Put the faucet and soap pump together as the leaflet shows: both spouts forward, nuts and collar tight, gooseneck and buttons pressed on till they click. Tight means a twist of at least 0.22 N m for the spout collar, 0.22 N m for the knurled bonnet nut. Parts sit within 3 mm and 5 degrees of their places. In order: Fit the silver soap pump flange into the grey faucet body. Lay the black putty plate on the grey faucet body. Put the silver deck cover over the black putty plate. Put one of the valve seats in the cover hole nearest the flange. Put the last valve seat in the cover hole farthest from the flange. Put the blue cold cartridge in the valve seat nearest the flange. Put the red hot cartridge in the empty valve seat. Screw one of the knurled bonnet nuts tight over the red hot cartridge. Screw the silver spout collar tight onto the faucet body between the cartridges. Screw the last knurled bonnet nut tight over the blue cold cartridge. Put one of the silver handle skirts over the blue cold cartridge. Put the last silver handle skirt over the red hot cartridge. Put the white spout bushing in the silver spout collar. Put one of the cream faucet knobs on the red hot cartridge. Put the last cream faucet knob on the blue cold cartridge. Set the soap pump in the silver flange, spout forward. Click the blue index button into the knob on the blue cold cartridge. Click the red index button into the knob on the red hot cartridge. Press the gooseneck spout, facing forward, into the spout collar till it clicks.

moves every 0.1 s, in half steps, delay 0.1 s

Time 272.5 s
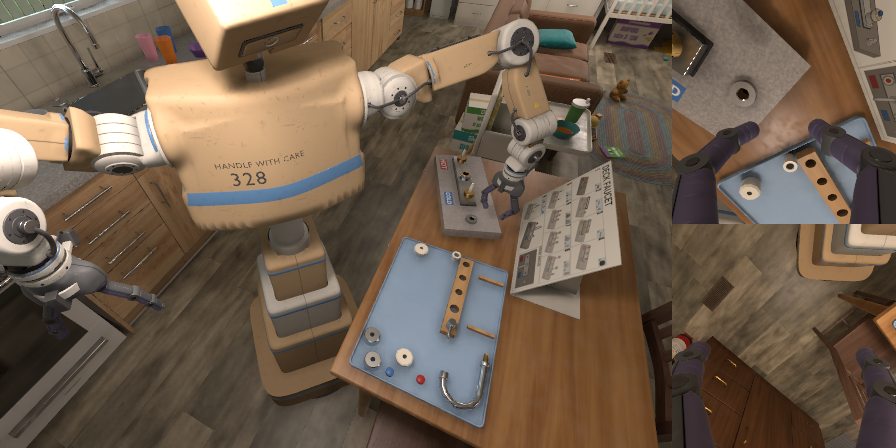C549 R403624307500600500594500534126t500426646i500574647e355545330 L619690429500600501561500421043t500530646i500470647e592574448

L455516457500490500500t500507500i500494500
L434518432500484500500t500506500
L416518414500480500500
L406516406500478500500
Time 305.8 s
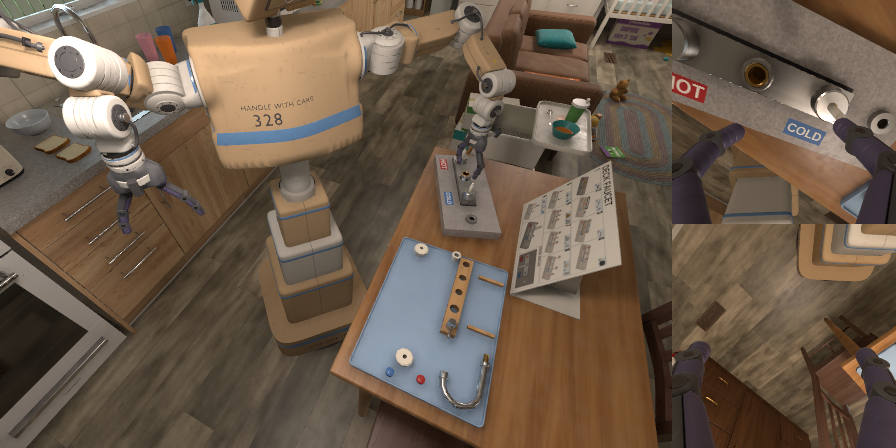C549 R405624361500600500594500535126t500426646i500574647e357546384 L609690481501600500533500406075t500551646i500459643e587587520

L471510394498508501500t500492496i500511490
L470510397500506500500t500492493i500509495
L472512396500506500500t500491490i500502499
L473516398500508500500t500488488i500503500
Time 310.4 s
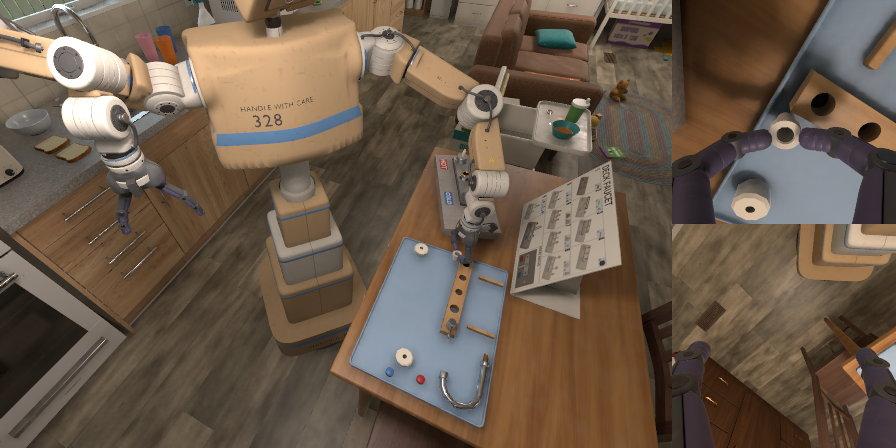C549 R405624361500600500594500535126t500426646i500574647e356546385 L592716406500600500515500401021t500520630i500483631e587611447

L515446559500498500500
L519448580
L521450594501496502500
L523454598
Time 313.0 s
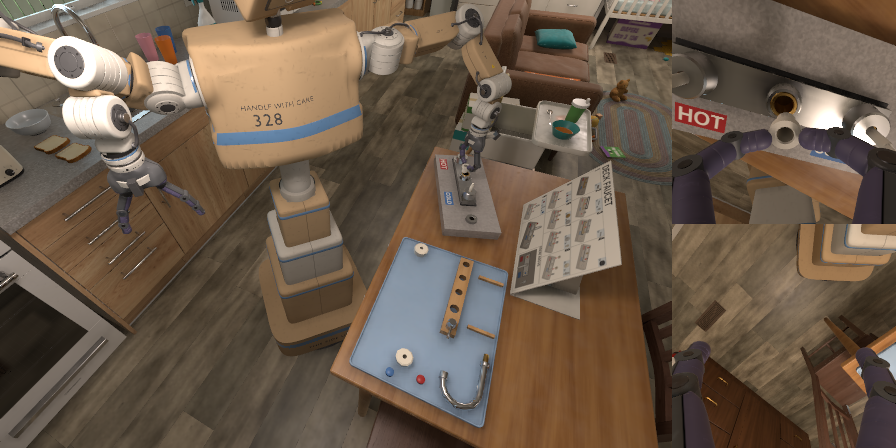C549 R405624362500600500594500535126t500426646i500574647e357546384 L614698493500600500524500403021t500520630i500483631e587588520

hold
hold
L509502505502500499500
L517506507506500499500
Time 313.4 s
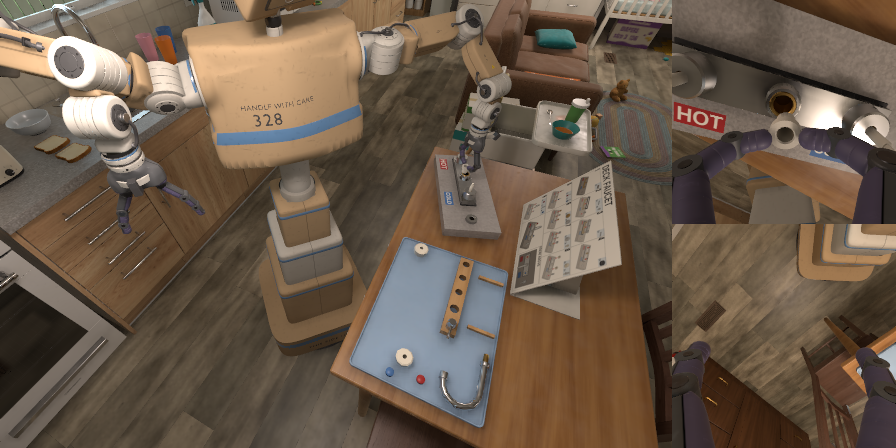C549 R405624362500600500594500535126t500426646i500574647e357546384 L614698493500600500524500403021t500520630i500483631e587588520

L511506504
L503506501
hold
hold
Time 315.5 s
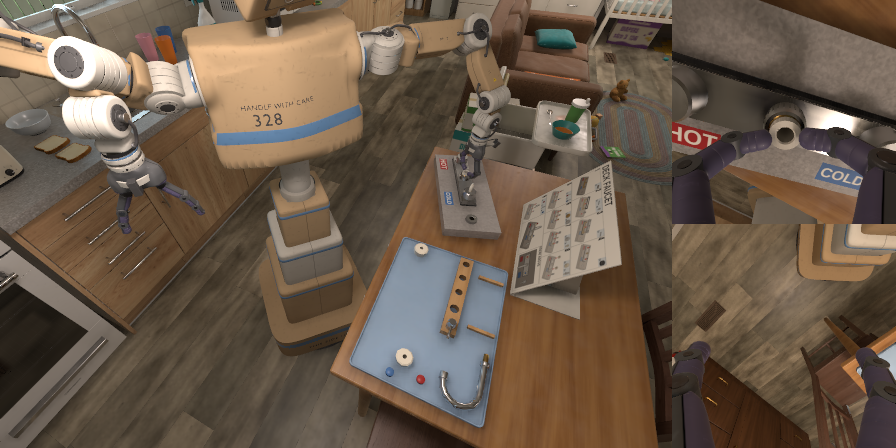C549 R405624361500600500594500535126t500426646i500574647e357546384 L617706494500600503524503403021t500520630i500483631e591591512

hold
hold
hold
hold
hold
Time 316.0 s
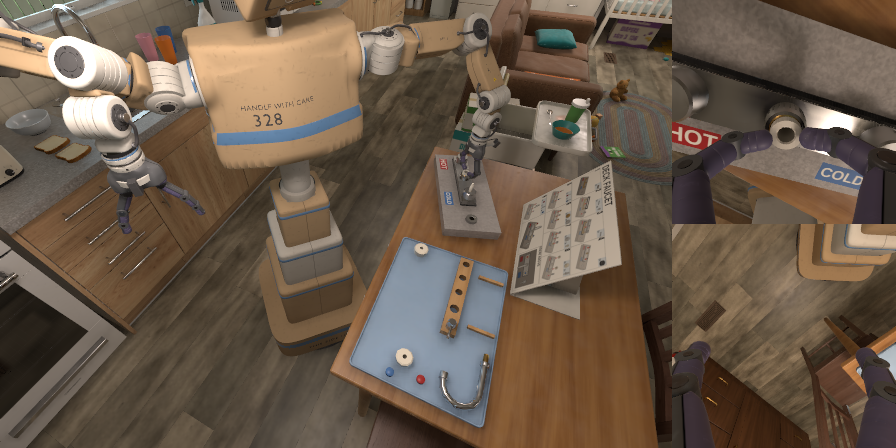C549 R405624362500600500594500535126t500426646i500574647e357546384 L617706494500600503524503403021t500520630i500483631e591591512

Lt500497499i500505498
Lt500500499i500501500
Lt500502500i500498500
Lt500505500i500495500
Li500492499
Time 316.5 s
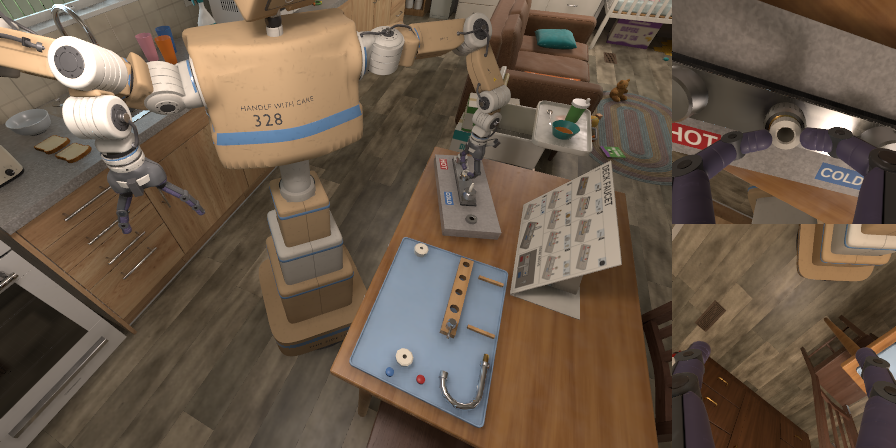C549 R405624362500600500594500535126t500426646i500574647e357546384 L617706494500600503524503403022t500521630i500482631e591591512

Li500494500
hold
hold
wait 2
L495482498
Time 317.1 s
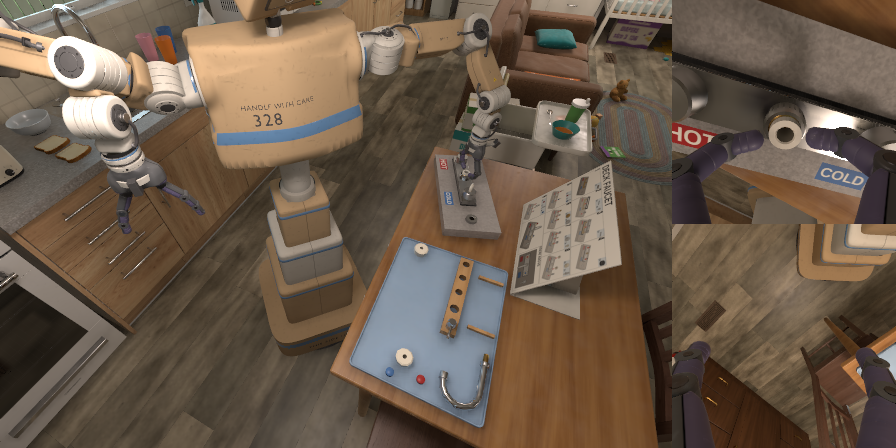C549 R405624362500600500594500535126t500426646i500574647e357546385 L617706494500600503524503403033t500526630i500476631e591591512

L493456495
L482444476500498500500t500508501i500489504
L461448448t500510504i500488505
L448460425500496500500
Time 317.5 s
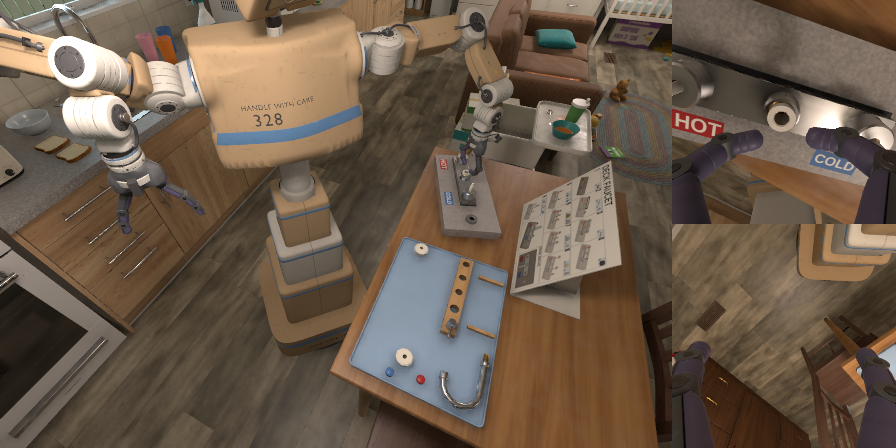C549 R405624362500600500594500535126t500426646i500574647e357546385 L615699491500600503524502403036t500527631i500474632e589588517

L443476414498496501500
L441490411498496501500
L441498415501496502500
L440502413498496501500
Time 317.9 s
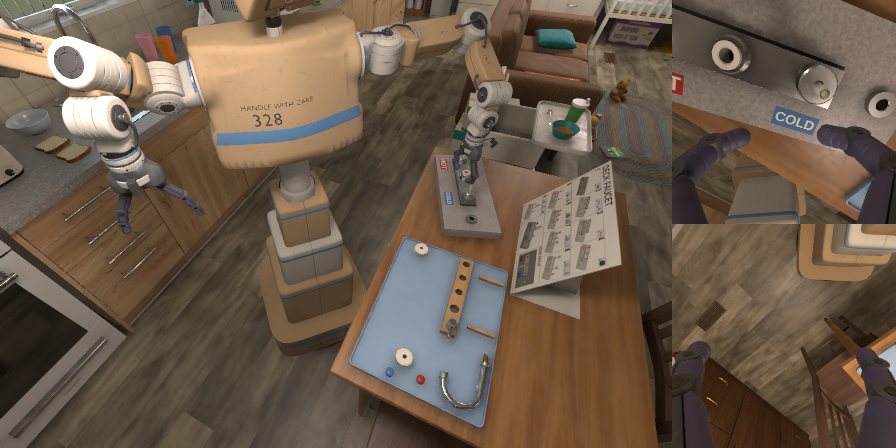C549 R405624361500600500594500535126t500426646i500574647e357546384 L603694473501600502527502404055t500535634i500464636e591589512

L441504415498496501500
L440508413498496501500t500501501
L439510412498496501500
L440514413498496501500e512518396
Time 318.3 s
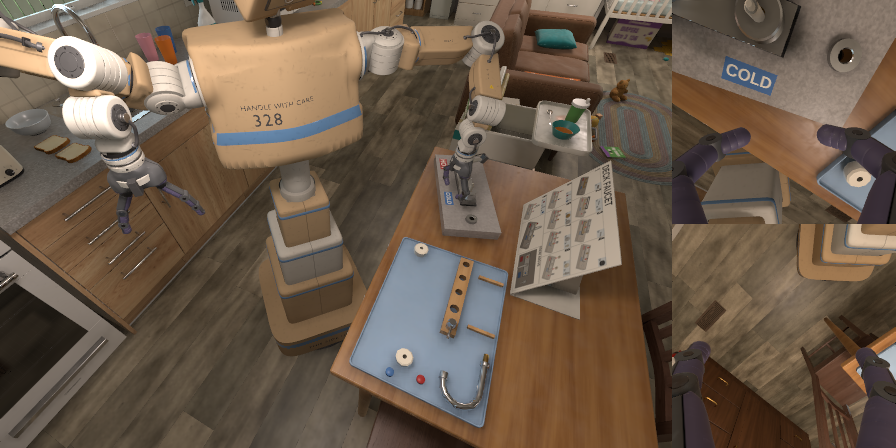C549 R405624362500600500594500535126t500426646i500574647e357546385 L591695454500600501530501405055t500536635i500464636e597593496

L442516417500496500500
L444516416500496500500
L440520418498496501500
L442524417497496499500
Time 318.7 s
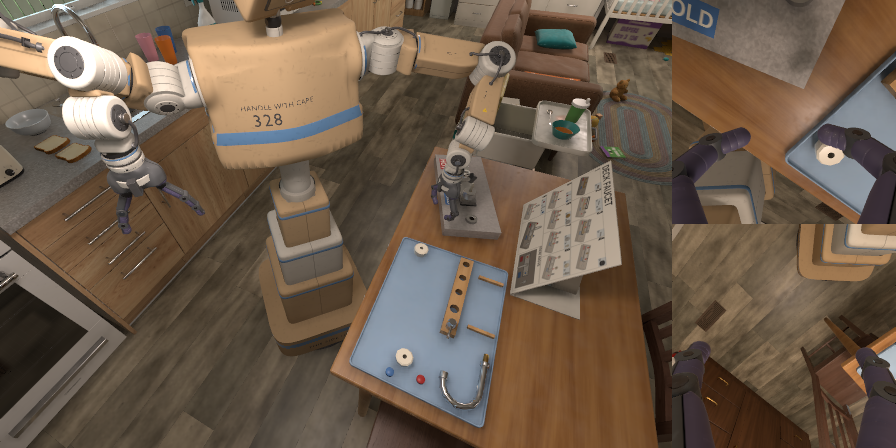C549 R405624361500600500594500535126t500426646i500574647e357546385 L579699435500600502533501405056t500536635i500464636e598597473

L446530420498496501500
L453532430498496501500
L463532447
L480524472
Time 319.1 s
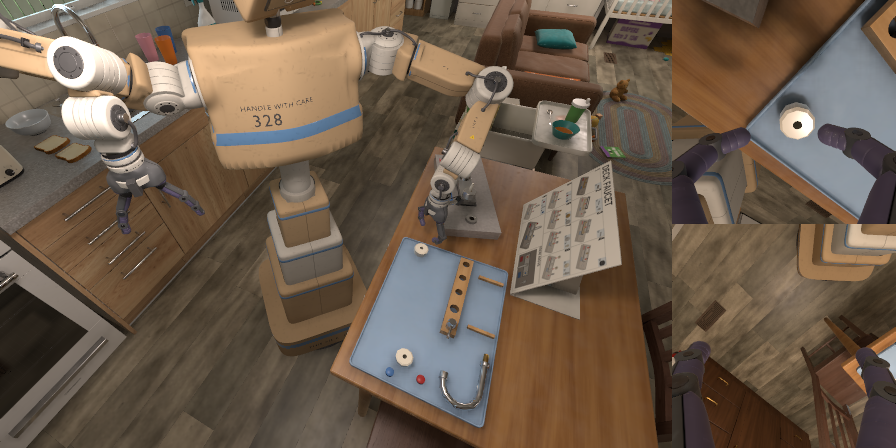C549 R405624361500600500594500535126t500426646i500574647e357546385 L567706417500600501536501407056t500536635i500464636e591604453

L491510491
hold
hold
hold
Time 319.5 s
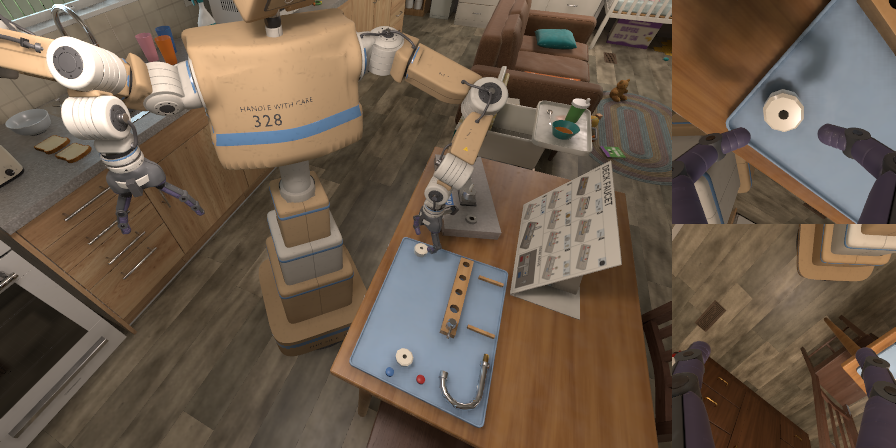C549 R405624361500600500594500535126t500426646i500574647e356546385 L564710413500600500536500407056t500536635i500464636e589607448

hold
hold
L502498504
hold
hold
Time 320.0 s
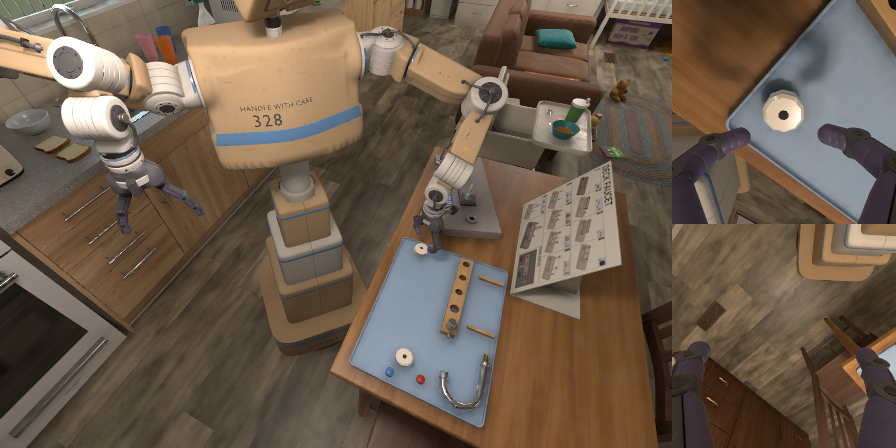C549 R405624361500600500594500535126t500426646i500574647e356546385 L564710413500600500536500407056t500536635i500464636e589607449

L499496503
hold
L499500503
L496514502500498500500
L496530502500496500500
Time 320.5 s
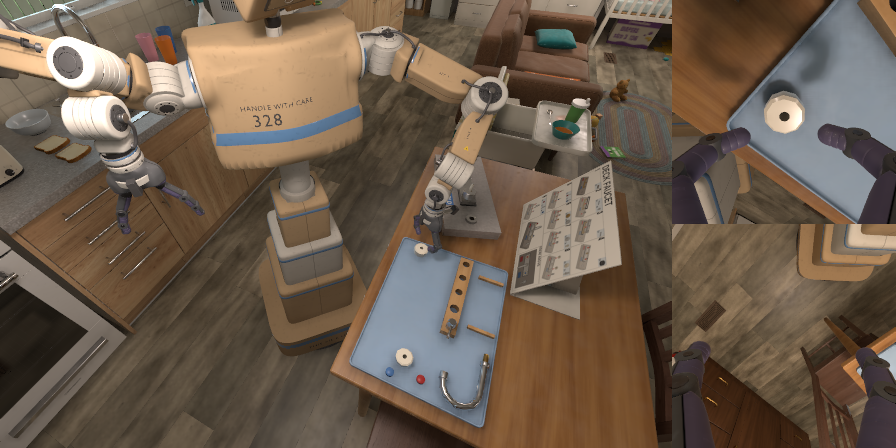C549 R405624361500600500594500535126t500426646i500574647e356546385 L564710413500600500536500407056t500536635i500464636e589607449

L498536501
L499536503
L499536503
L499534503
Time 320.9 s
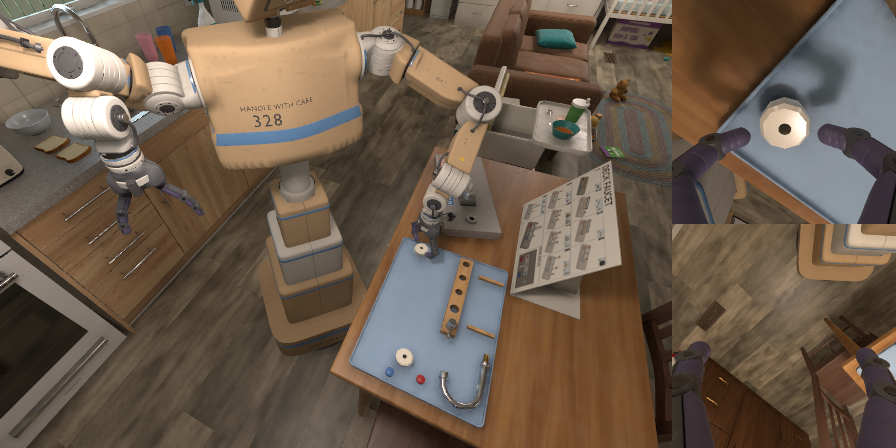C549 R405624361500600500594500535126t500426646i500574647e356546385 L564719414500600501537501407056t500536635i500464636e587612447

L498520501
L498504501497500499500
hold
Lt500497498i500506495
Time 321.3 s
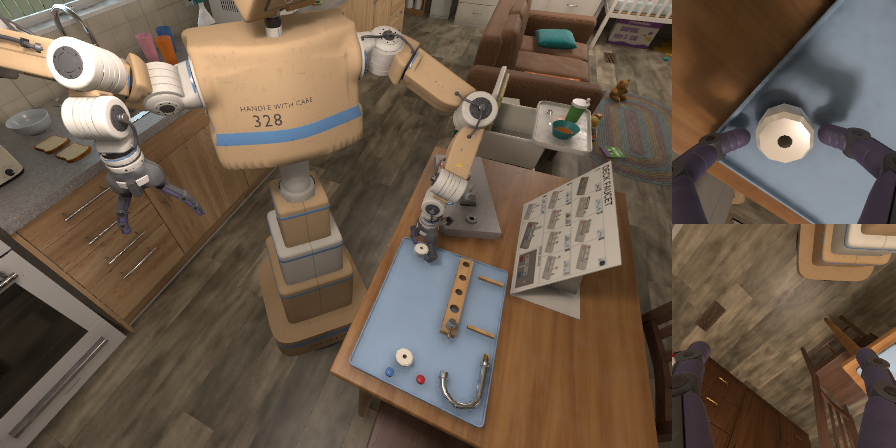C549 R405624361500600500594500535126t500426646i500574647e356546385 L564723413500600500537500407056t500536635i500464636e585615447

Lt500488495i500512495
Li500512496
hold
Lt500503502i500503499
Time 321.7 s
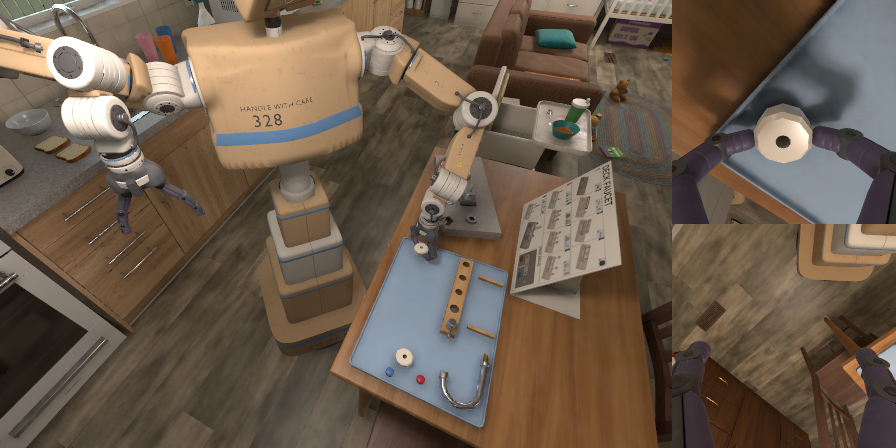C549 R405624361500600500594500535126t500426646i500574647e356546385 L564723413500600500537500407042t500529632i500470632e585615447

Lt500499501i500509496
Lt500493499i500514494
Lt500491497i500512495
Lt500488493i500514494
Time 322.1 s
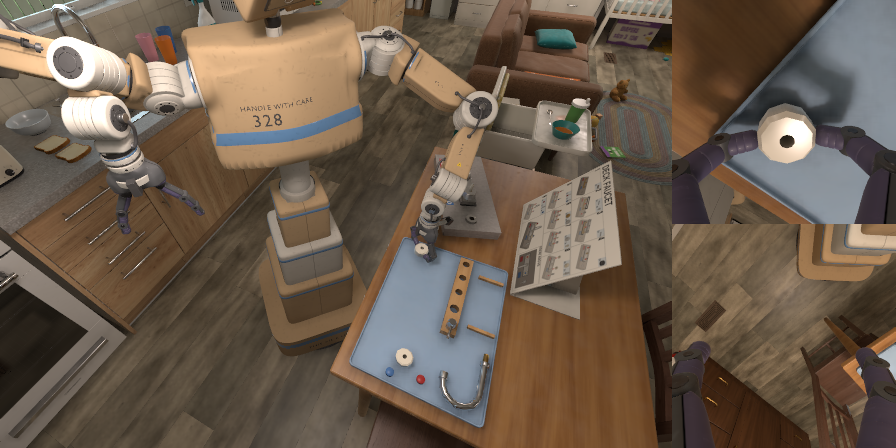C549 R405624361500600500594500535126t500426646i500574647e356546385 L564723413500600500537500407041t500531634i500474630e585615447

Lt500488491
Lt500489492
L502494504t500490494
L506480517t500492497i500512496
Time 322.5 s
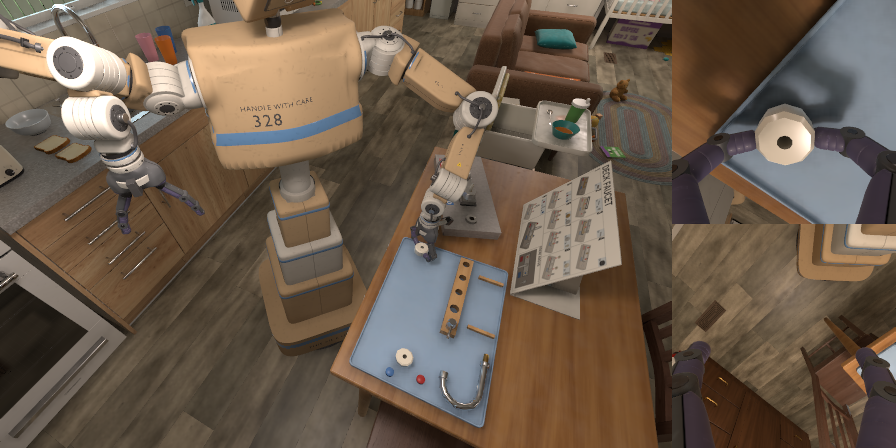C549 R405624361500600500594500535126t500426646i500574647e356546385 L564723413500600500537500407040t500530630i500473630e585615447

L514466533500498500500
L526462558i500512495
L537462582500496500500i500513495
L544466592t500490496i500515494
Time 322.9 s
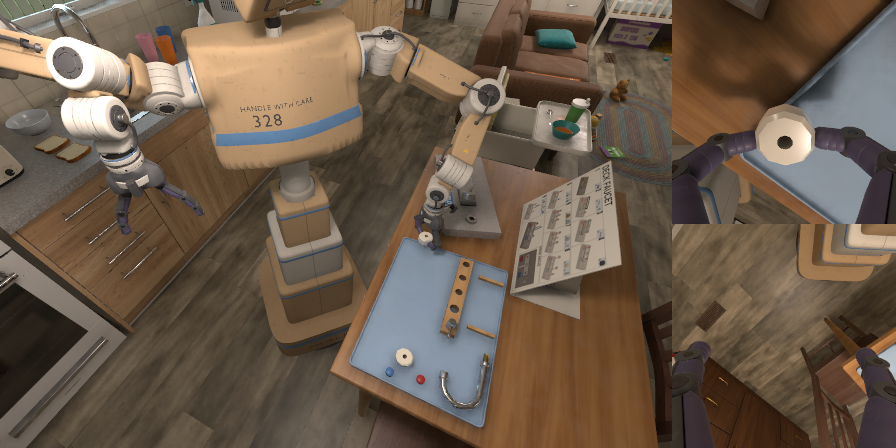C549 R405624361500600500594500535126t500426646i500574647e356546385 L568716423500600500539499408040t500530630i500473630e590611455

L546466595501496502500e531458592
L543468594501496502500
L544468596500496500500t500494498i500510497
L544468596500496500500t500493497i500511495
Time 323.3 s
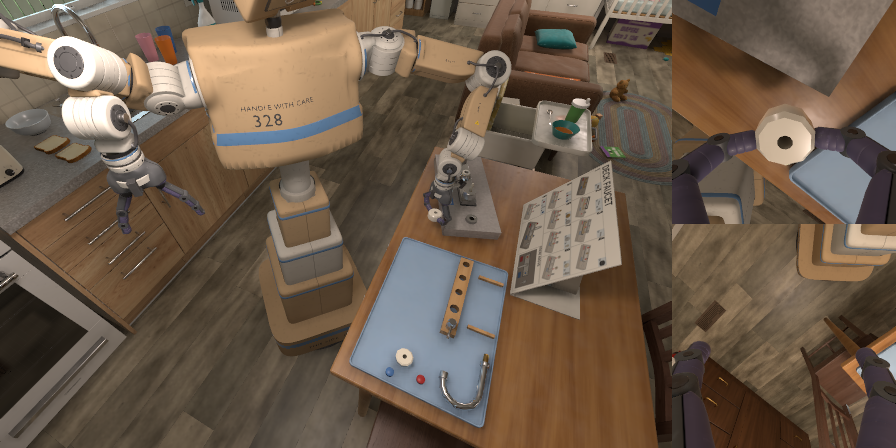C549 R405624362500600500594500535126t500426646i500574647e357546385 L578709443500600499542499409040t500530630i500473630e597602476

L545468598502496499500t500494498i500509497
L544470596502496499500t500496499i500506498
L543472594501496502500
L545472594501496502500
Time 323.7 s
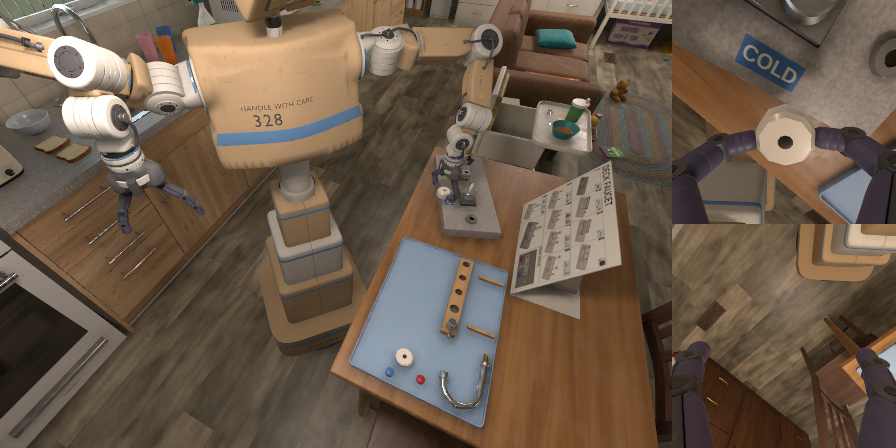C549 R405624362500600500594500535126t500426646i500574647e357546385 L589703465500600500544500410041t500531631i500473630e596594499

L545470594500496500500
L543472594500496500500
L545472598502496499500e462472563
L546474595502496499500e464478551
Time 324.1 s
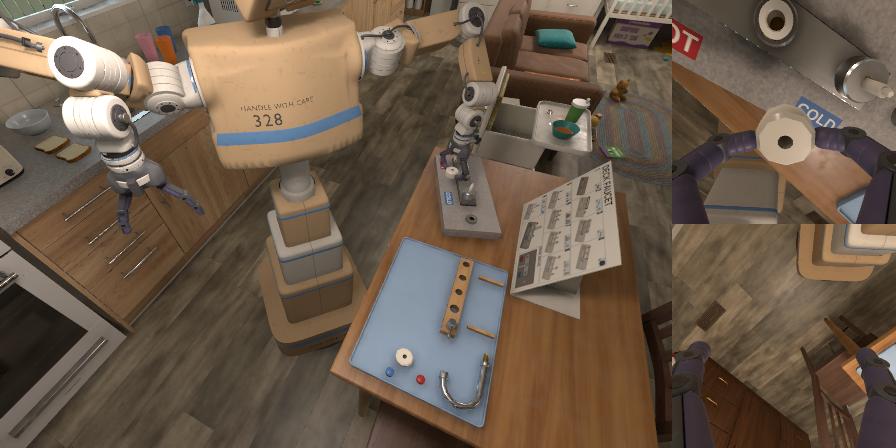C549 R405624362500600500594500535126t500426646i500574647e357546385 L599697486500600500547500412041t500531631i500473630e588586518

L544476596500496500500e465478546
L545476598500496500500
L542480591501496497500
L536488578501496497500
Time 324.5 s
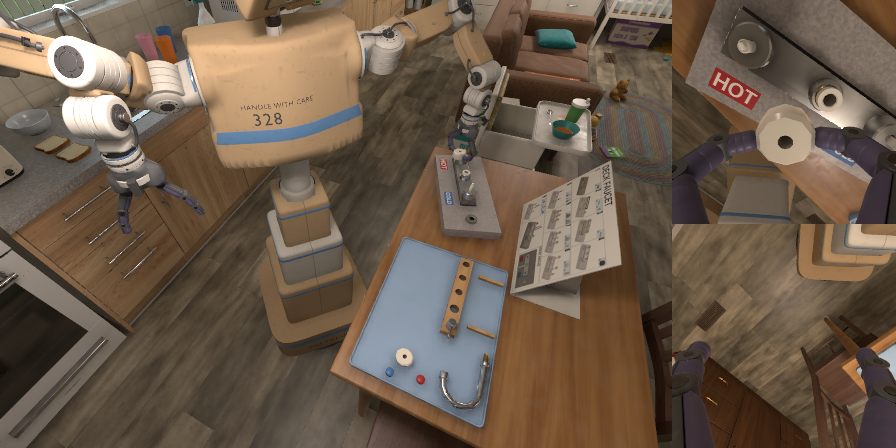C549 R405624362500600500594500535126t500426646i500574647e357545384 L609693507500600500550500413041t500531631i500473630e581581527

L525498557
L513500531
L501498511
hold
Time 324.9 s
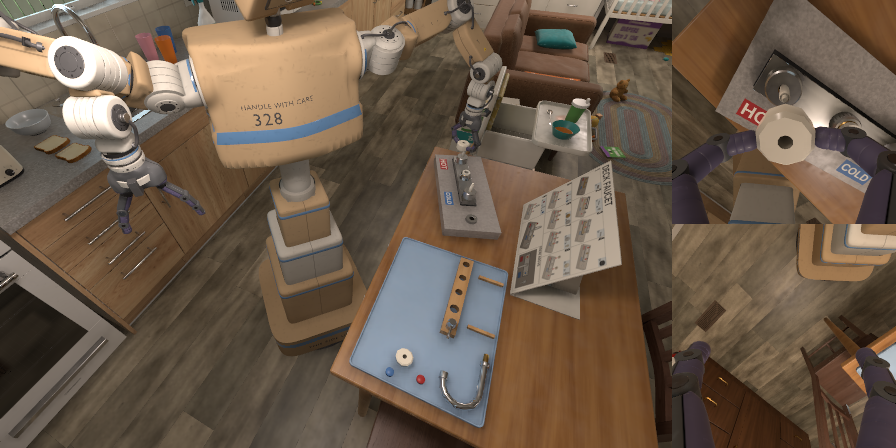C549 R405624362500600500594500535126t500426646i500574647e357545384 L614692517500600500551500414041t500531631i500473630e579580529

hold
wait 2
L497496499
hold
L496496500
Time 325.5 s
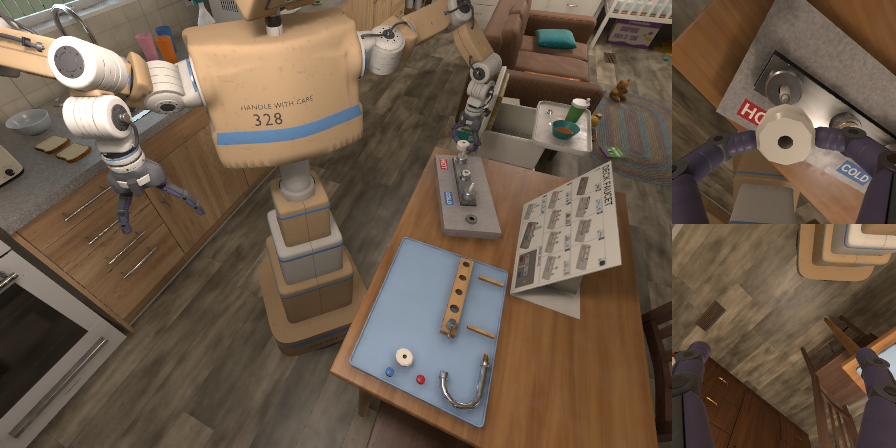C549 R405624362500600500594500535126t500426646i500574647e357545384 L614692517500600500551500414041t500531631i500473630e579580529

hold
hold
L516504510500496500500
L528510517500494500500
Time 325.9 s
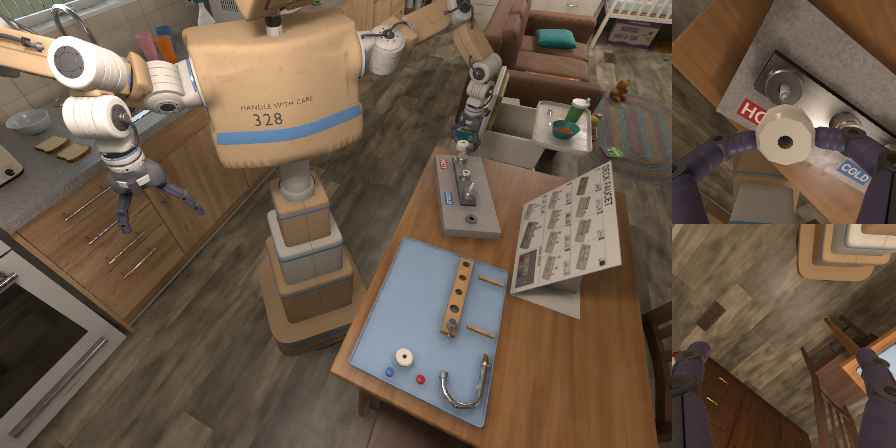C549 R405624362500600500594500535126t500426646i500574647e357545384 L614692517500600500551500414041t500531631i500473630e579580529

L522514514
L506512504
L496506502
hold
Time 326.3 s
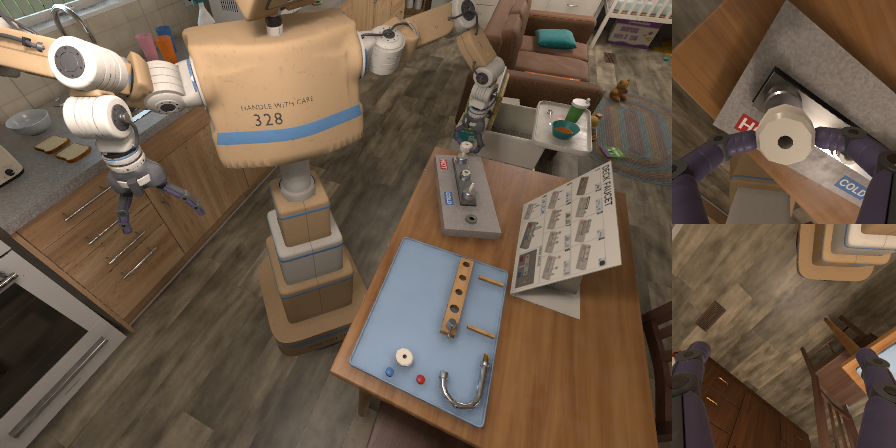C549 R405624362500600500594500535126t500426646i500574647e357545384 L618696519500600500553500415041t500531631i500473630e582583526

hold
hold
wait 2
L498498501
L498500501
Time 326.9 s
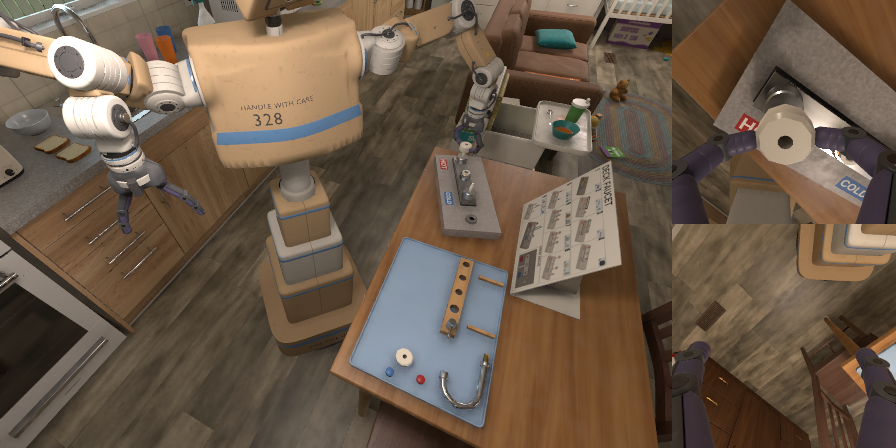C549 R405624362500600500594500535126t500426646i500574647e357545384 L618696519500600500553500415041t500531631i500473630e582583526

L498502501
L498504501
L498506501
L498508501
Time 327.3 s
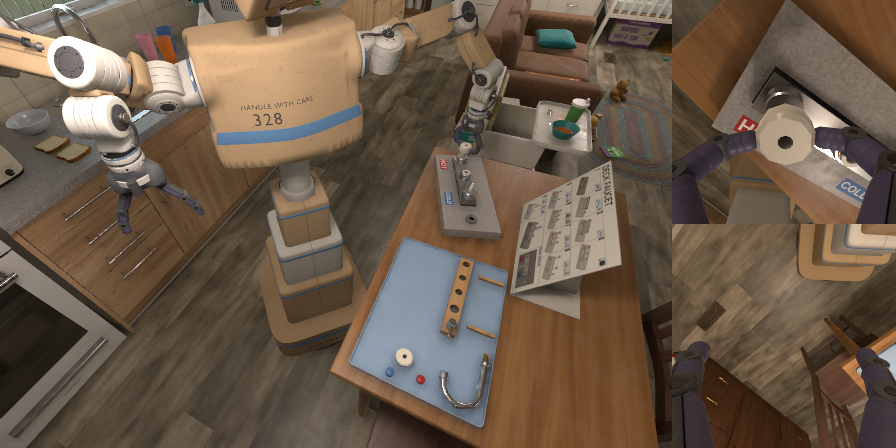C549 R405624362500600500594500535126t500426646i500574647e357545384 L618697519500600500553500415041t500531631i500473630e583584525

L498508501
L496508502
L496506500
L498506501
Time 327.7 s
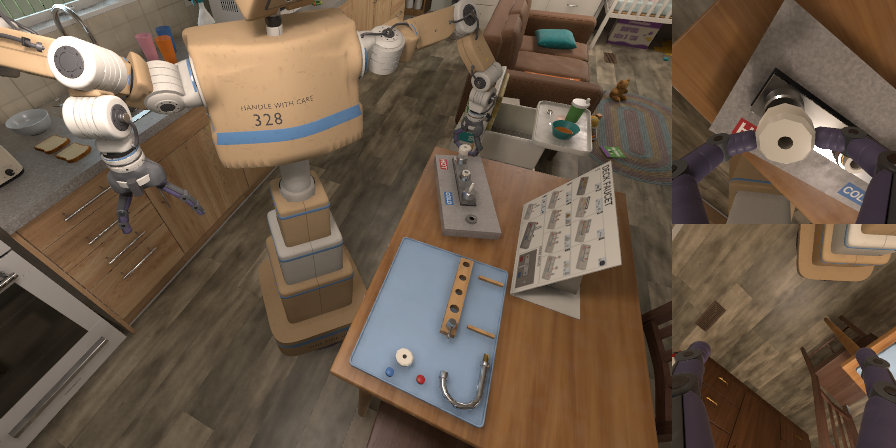C549 R405624362500600500594500535126t500426646i500574647e357545384 L618700519500600500553500415041t500531631i500473630e584585524

L498506501t500494499i500509497
L498508501e501512502
L498508501e500512500
L496506502
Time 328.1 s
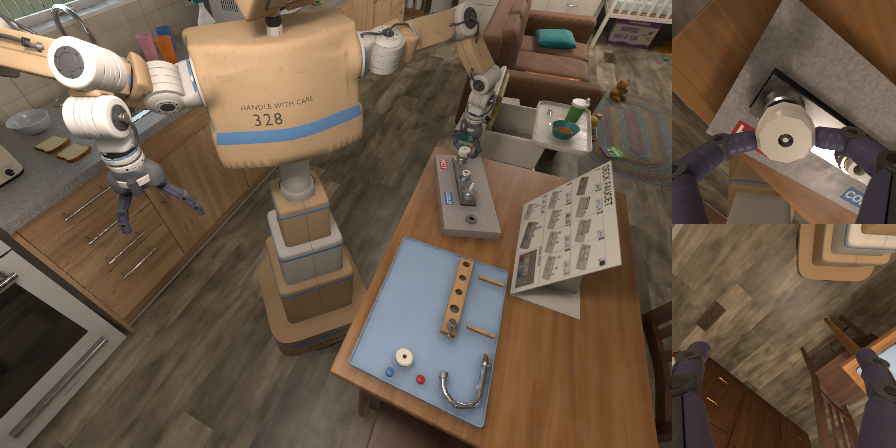C549 R405624362500600500594500535126t500426646i500574647e357546384 L618702519500600500553500415040t500530631i500473630e584587524

L496506502
L498508501
L498506501
L498496501
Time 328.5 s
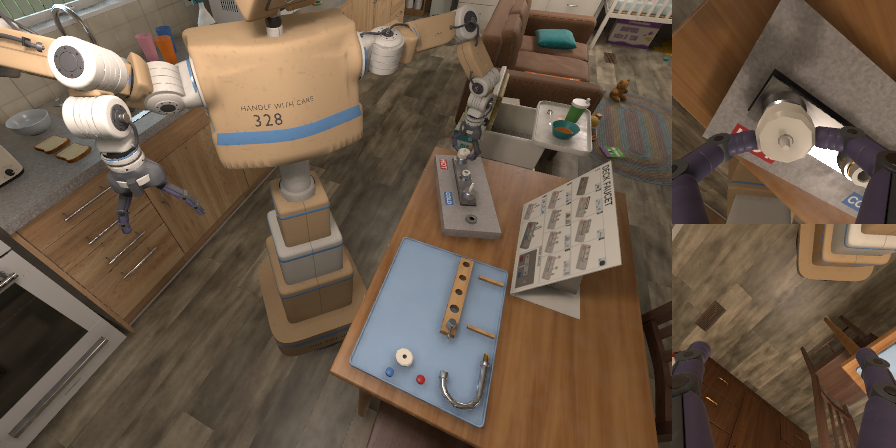C549 R405624362500600500594500535126t500426646i500574647e357546384 L618704519500600500553500415040t500530631i500473630e585588523

Lt500493498i500511496
hold
hold
hold
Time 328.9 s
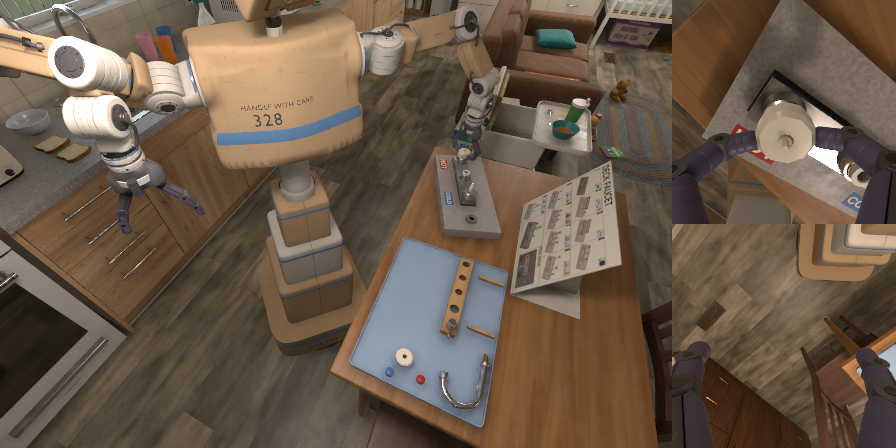C549 R405624362500600500594500535126t500426646i500574647e357546384 L618704519500600500553500415040t500530631i500473630e585588523

hold
Lt500494498i500509497
Lt500497499i500504499
Lt500501500i500499500
Lt500503500i500498500
Lt500505501i500496500
Lt500505503i500494503
Lt500502502
hold
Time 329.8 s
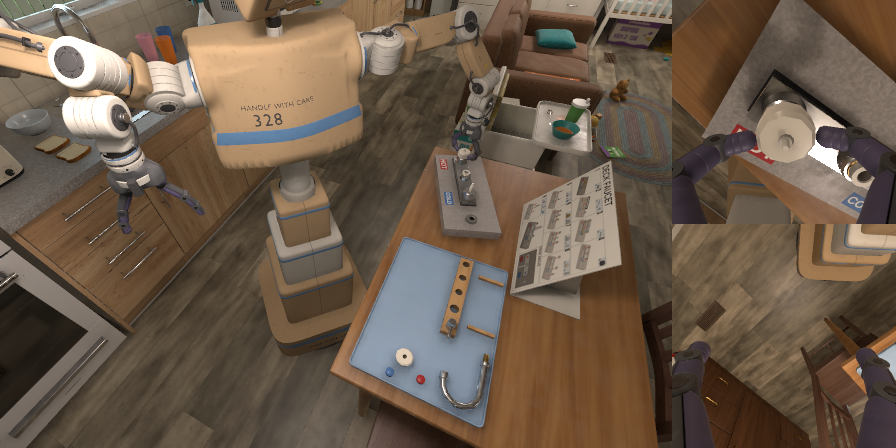C549 R405624362500600500594500535126t500426646i500574647e357546384 L618704519500600500553500415049t500535632i500469631e585588523

hold
L496466502
L496424502
L498426501t500500499
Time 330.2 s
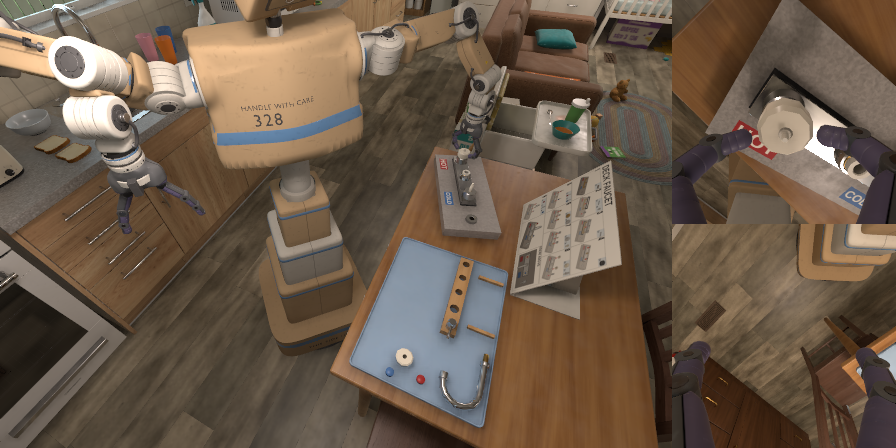C549 R405624361500600500594500535126t500426646i500574647e357546384 L618699519500600500553500415052t500535633i500466633e584587524

L498466501
hold
hold
hold
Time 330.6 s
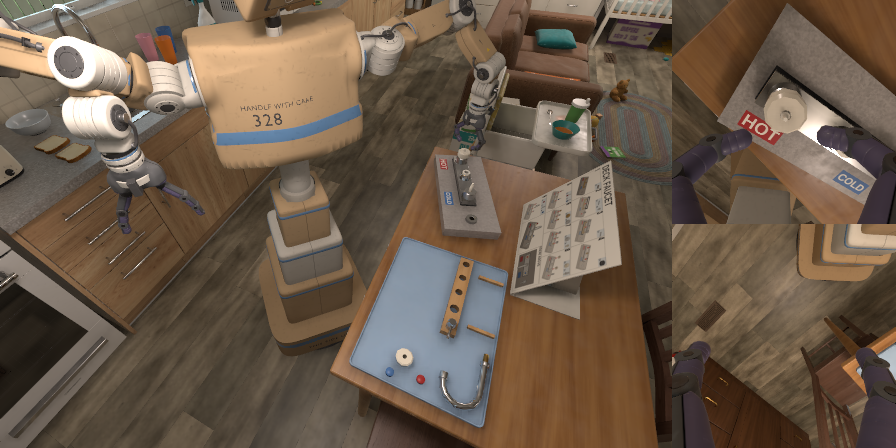C549 R405624361500600500594500535126t500426646i500574647e357546384 L618692519500600500553500415052t500535632i500466633e581581527

B503499500
B509496500
B517492500
B525488500
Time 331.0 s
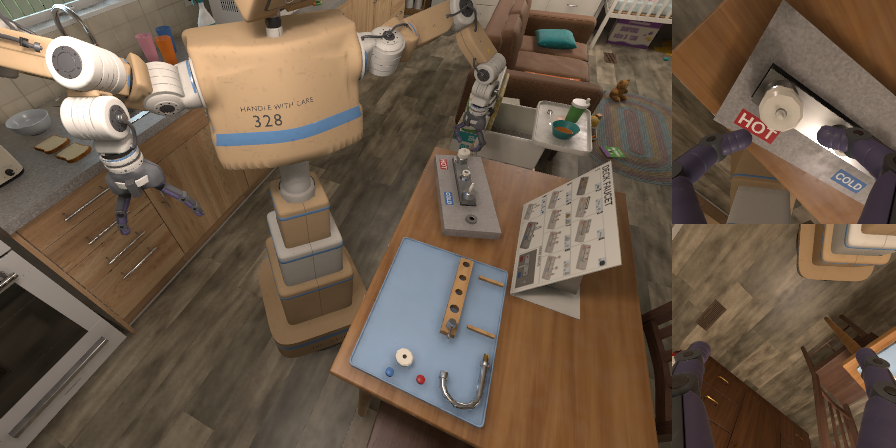C549 R405624359500600500594500535126t500426646i500574647e357546382 L618693517500600500553500415052t500535632i500466633e581581525

B533485500
B538482500
B543480499
B546479499
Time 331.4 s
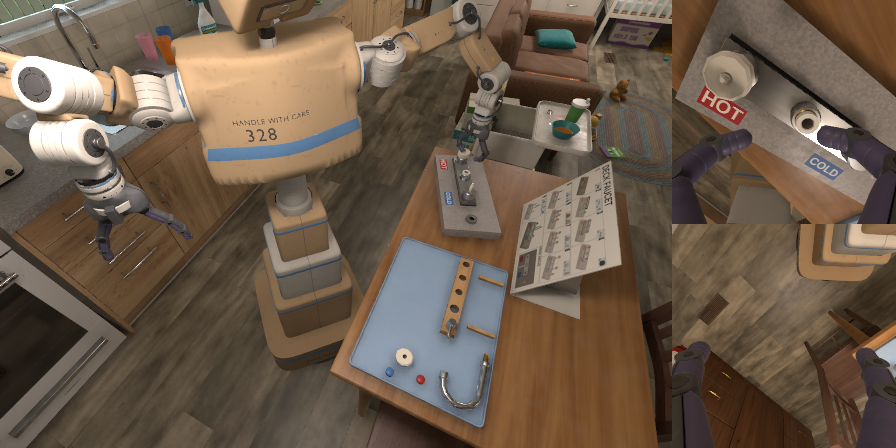C549 R404624342500600500594500535126t500426646i500574647e355546367 L617692499500600500553500415052t500535632i500466633e579581510

B548478500
B547478500
B545479500
B542481500
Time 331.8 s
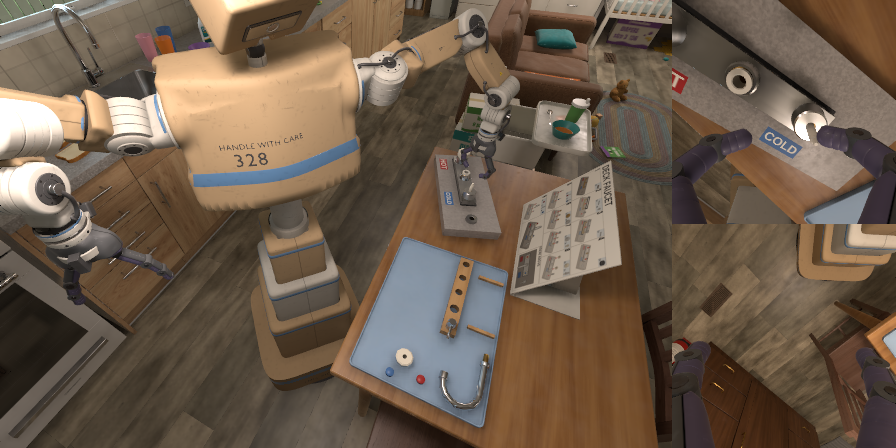C549 R402624319500600500594500535126t500426646i500574647e354546345 L615692476500600500553500415052t500535632i500466633e578581487

B538483500
B532485499
B525488499
B517492500
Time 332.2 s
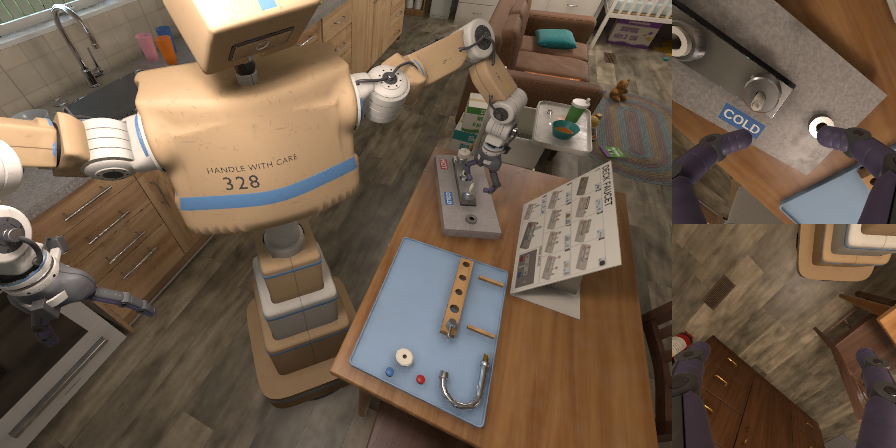C549 R400624302500600500594500535126t500426646i500574647e352546327 L614692459500600500553500415052t500535632i500466633e577581469

B508497500
hold
hold
hold
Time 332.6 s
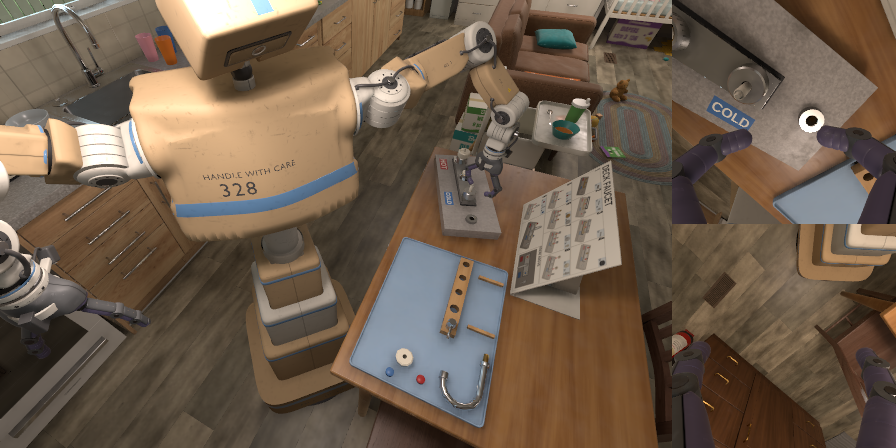C549 R400624299500600500594500535126t500426646i500574647e351546322 L614692456500600500553500415052t500535632i500466633e576581464

L498496496
hold
hold
hold
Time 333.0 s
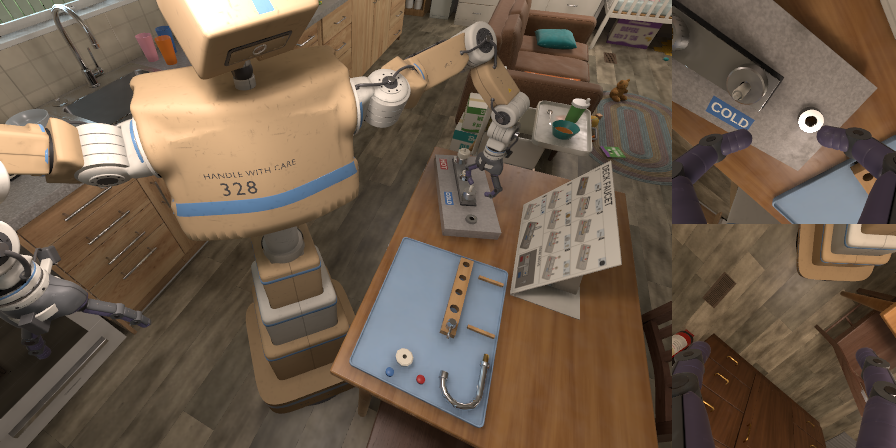C549 R400624299500600500594500535126t500426646i500574647e352546322 L614692456500600500553500415052t500535632i500466633e577581464

L485504478500496500500t500500502i500498503
L470512452500494500500t500501502
L454514424500490500500
L443512405500486500500
